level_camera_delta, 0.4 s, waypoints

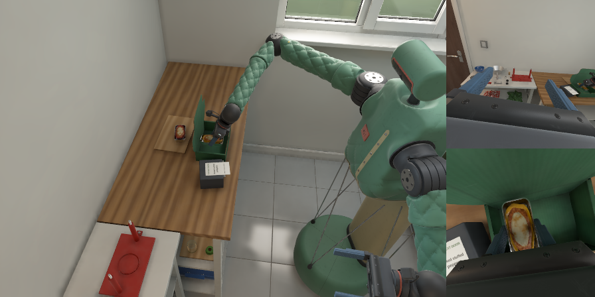R -50 1182 1153, -44 90 6, 14 0 99, 54. L 296 819 330, -97 7 23, 23 11 97, 110. Base. Camera 1274, 0 73 68, 100 0 0

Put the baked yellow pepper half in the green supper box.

R496558500500500500498 L500500500500500500500 B500500500
